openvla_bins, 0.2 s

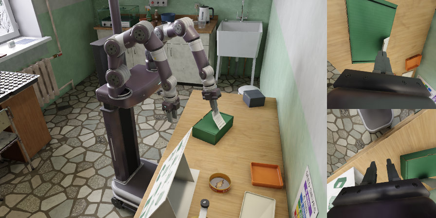R 49 51 1395, 10 81 58, 63 -50 60, 30. L 294 3 1451, 28 90 34, 73 3 -68, 0. Base. Camera 947, -5 -85 -52

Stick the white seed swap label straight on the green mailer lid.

128 128 128 128 128 128 82 117 134 142 132 125 132 0 128 128 128
